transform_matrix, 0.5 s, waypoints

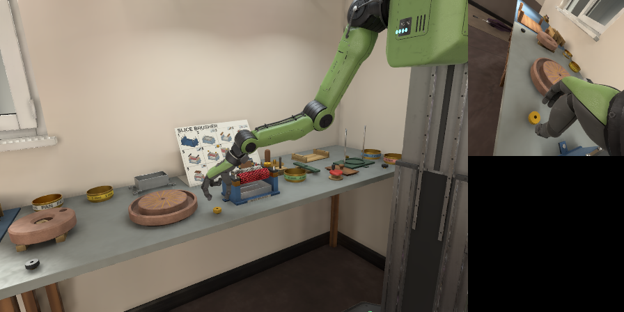R 522 -385 67, 0 -5 -100, 87 -49 2, 46, tips 15 17 124, 23 77 126, 7 77 125, -10 40 66. Base. Camera 829 452 438, -40 -88 -25, -90 42 -5
matrix: 0.494 0.869 -0.001 0.522 0.868 -0.494 -0.048 -0.385 -0.042 0.023 -0.999 0.067; gripper: 0.046; thumb: 0.015 0.017 0.124; index: 0.023 0.077 0.126; middle: 0.007 0.077 0.125; ring: -0.010 0.040 0.066
base: 0.000 0.000 0.000

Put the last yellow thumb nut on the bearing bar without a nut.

matrix: 0.477 0.879 -0.015 0.526 0.878 -0.477 -0.027 -0.385 -0.030 0.000 -1.000 0.017; thumb: 0.015 0.017 0.125
